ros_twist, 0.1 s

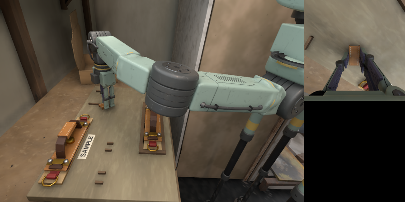R 737 -277 44, 0 0 -100, -51 86 0, 28. Base. Camera 684 340 436, -19 -82 -53, -98 19 6

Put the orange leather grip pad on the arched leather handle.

twist: {linear: {x: -0.007, y: 0.013, z: 0.030}, angular: {x: 0.00, y: 0.00, z: 0.09}}
gripper: {position: 0.018}
cmd_vel: {linear: {x: 0.000, y: 0.000}, angular: {z: 0.00}}
